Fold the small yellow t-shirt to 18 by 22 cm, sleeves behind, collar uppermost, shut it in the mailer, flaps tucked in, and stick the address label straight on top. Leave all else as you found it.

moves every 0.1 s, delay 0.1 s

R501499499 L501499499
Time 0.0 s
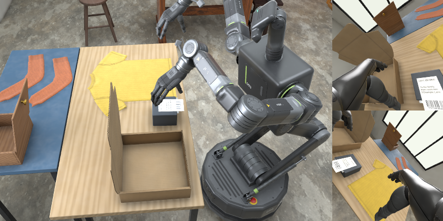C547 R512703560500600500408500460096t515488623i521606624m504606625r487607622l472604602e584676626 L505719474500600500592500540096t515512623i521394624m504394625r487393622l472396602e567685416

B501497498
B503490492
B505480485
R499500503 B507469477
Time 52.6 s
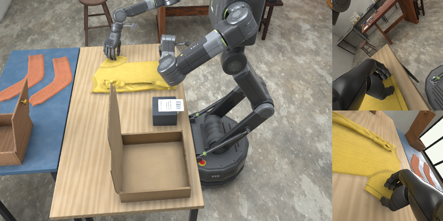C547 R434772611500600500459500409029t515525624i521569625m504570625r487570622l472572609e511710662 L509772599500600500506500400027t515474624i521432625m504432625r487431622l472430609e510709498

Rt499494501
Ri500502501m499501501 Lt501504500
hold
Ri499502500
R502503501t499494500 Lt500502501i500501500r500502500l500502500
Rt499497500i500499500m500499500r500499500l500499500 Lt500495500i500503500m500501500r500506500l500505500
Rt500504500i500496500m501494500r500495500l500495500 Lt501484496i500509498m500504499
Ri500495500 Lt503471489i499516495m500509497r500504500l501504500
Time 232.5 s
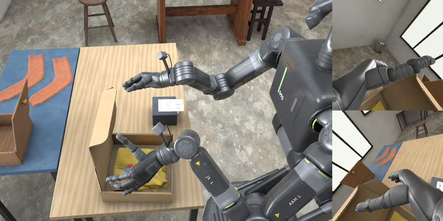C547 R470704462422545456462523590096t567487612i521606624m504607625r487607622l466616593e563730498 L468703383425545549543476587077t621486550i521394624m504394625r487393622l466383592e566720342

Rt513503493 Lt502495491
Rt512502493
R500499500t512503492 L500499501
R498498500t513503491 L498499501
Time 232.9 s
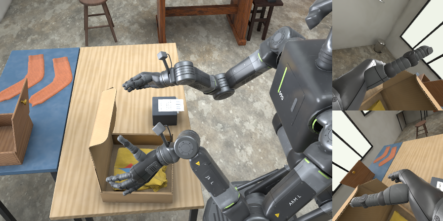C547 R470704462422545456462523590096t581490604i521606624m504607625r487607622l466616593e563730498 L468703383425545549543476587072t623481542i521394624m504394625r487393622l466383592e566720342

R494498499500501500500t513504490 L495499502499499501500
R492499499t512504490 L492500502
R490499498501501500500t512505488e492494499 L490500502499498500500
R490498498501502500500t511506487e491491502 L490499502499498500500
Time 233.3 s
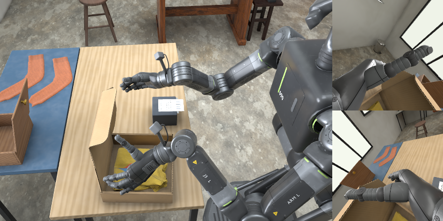C547 R466704462422545457463523590095t599496589i521606624m504607625r487607622l466616593e561728496 L464704384424545547541478588072t623481542i521394624m504394625r487393622l466383592e564720344

R490498498t511506487e490490503 L490499503499498500500
R490498499501501500500t509505488e490490503 L490499503499498501500
R490499499501501500500t507505489e491492501 L490499502499498501500
R490498498501502500500t508507487 L491499502499498500500
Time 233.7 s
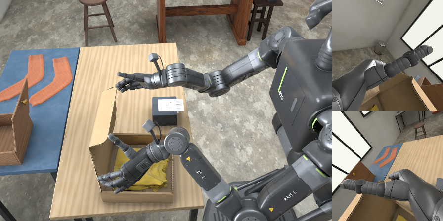C547 R462704461421546459465522591087t611503573i521606624m504607625r487607622l466616593e557724498 L460704385422545544539479590072t623481541i521394624m504394625r487393622l466383592e561718347

R492498498t507507486 L493499502
R494498499t506506486 L495499502499499500500
Rt505507485 L497499501
R500499500t504506487
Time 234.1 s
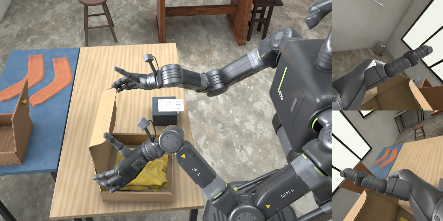C547 R459704461420546461467521592079t620512555i521606624m504607625r487607622l466616593e555723496 L457704385422546543538480590072t623481541i521394624m504394625r487393622l466383592e560717349

Rt503505489
Rt502504491
hold
R500499500t501502497 L500499500
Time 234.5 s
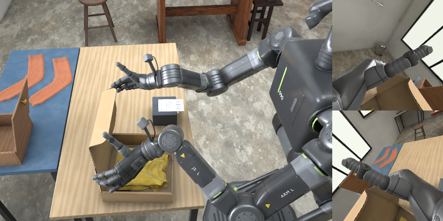C547 R459704461420546460467521592073t623518542i521606624m504607625r487607622l466616593e555723496 L457704385422546543538480590072t623481541i521394624m504394625r487393622l466383592e559717349

R498499499501501501500 L498499500
R496499499 L496498501500499500500
R493499497501501500500e494493500 L493498502e494494503
R491499497501502500500e491490501 L491498504499499500500
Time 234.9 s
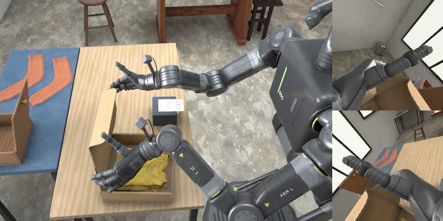C547 R456704460420546462468520592072t623519541i521606624m504607625r487607622l466616593e554722495 L455704386422546542537480591072t623481541i521394624m504394625r487393622l466383592e558716350

R490499496e490489500 L490499504499498501500
R491499493501502501500e491490498 L491500507499498500500
R492498491e491490497 L493498509
R495498490e492491496 L495497511
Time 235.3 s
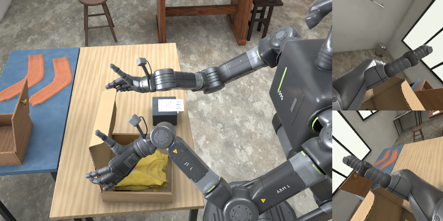C547 R452704458418546465470518594072t623519541i521606624m504607625r487607622l466616593e550717495 L450704388421546540535481592072t623481541i521394624m504394625r487393622l466383592e555714353

R498499489e493492497 L498499510
R501499489e495494497 L501499511
R505499490e497497496 L505499510
R508499491 L508499510
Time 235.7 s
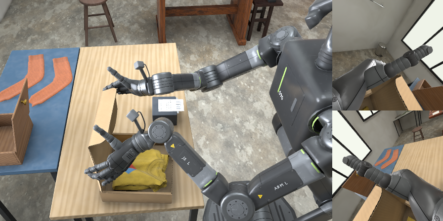C547 R451704454418546465470518594072t623519541i522607624m504607625r487607622l466616593e549715494 L450704392421546539535481592073t623481541i521392623m504394625r487393622l466383592e554713356

R509500490 L510499510
R509500490 L510499511
R509500490499499500500 L509500511501501500500
R509499491499498500500 L509500510501502500500r500501500
